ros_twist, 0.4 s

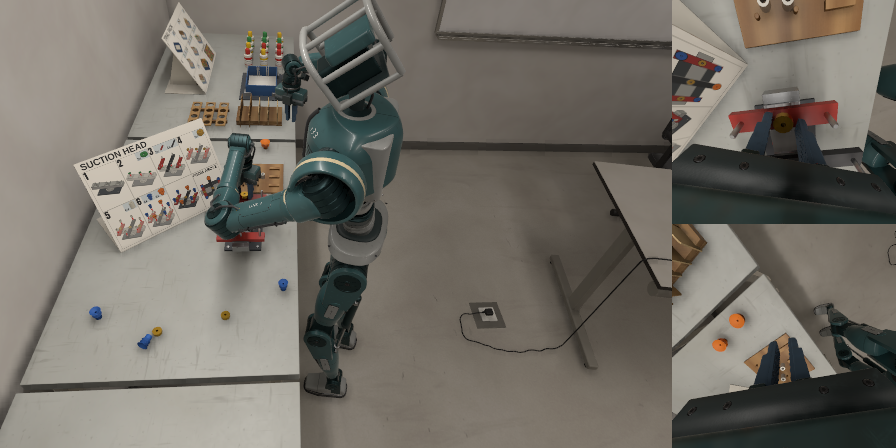R 321 -410 1044, 1 1 -100, -99 13 -1, 14. L 384 -58 943, 1 1 -100, -100 7 -1, 33. Base. Camera -84 974 1970, 9 -69 -72, -97 -21 7

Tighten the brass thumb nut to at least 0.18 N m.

right_twist: {linear: {x: 0.000, y: 0.000, z: 0.000}, angular: {x: 0.00, y: 0.00, z: 0.00}}
right_gripper: {position: 0.014}
left_twist: {linear: {x: 0.001, y: -0.002, z: 0.000}, angular: {x: 0.00, y: 0.00, z: -1.46}}
left_gripper: {position: 0.014}
cmd_vel: {linear: {x: 0.000, y: 0.000}, angular: {z: 0.000}}
